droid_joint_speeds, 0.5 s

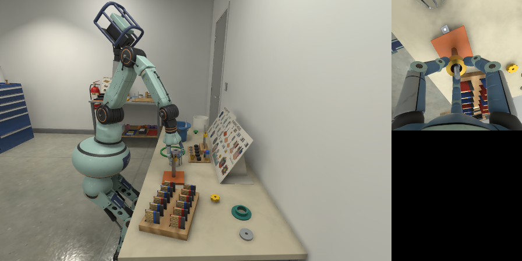R joints 33 17 117 18 37 5, 364 -214 138, 10 6 -99, 62 -79 2, 32, tips 0 -24 146, 21 11 146, -22 12 146. Torso joints 247. Base. Camera 407 -1137 612, 7 94 -33, 100 -6 5

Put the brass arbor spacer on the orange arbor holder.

[-0.02, 0.20, 0.04, 0.13, -0.23, -0.13, 0.76, 0.002, -0.041, 0.016, 0.035, 0.028, 0.016, -0.042, 0.032, 0.022, 0.000, 0.000, 0.000, 0.000]
